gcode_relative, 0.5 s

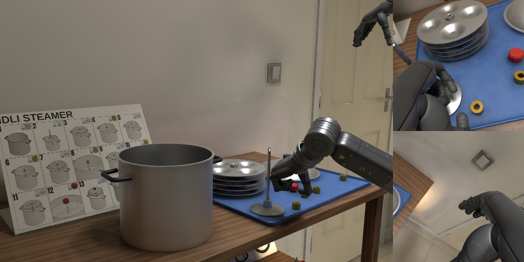R 434 41 460, 0 0 -100, 100 0 0, 96, tips 15 -12 123, 21 106 124, 4 106 125, -13 107 122, -28 104 102. L 362 547 54, 6 -34 -94, -98 -18 0, 20, tips 17 -22 106, 17 -71 107, 6 -44 74, -10 -41 66, -21 -39 60. Base. Camera -234 1372 403, 76 -63 -18, -64 -77 0

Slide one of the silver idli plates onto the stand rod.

T2 G91 G1 X1.1 Y-18.9 Z-28.2 A-0.1 B0.0 C-4.2 S20.1
